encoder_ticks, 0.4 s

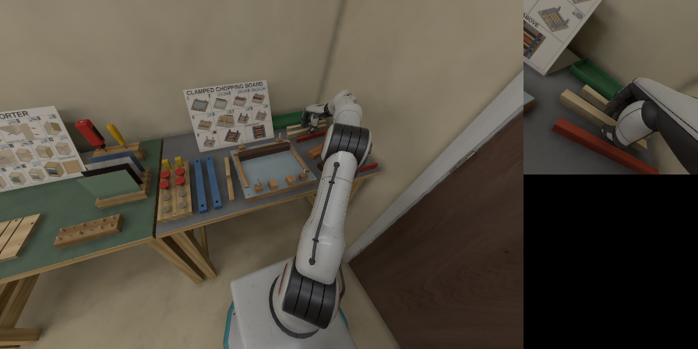R joints 40 48 56 30 53 -80, 775 -418 30, 19 0 -98, 98 4 19, 16, tips 21 47 176, 34 84 178, 9 84 177, -14 57 85, -30 57 77. Torso joints 369. Base. Head -19 47. Camera 17 128 596, 65 -22 -73, -33 -94 0
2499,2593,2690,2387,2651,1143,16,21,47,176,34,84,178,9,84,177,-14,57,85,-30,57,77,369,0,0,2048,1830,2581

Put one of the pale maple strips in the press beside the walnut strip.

2499,2588,2680,2373,2663,1152,1,26,85,161,30,64,171,8,68,170,-14,58,80,-30,58,74,369,0,0,2048,1830,2581
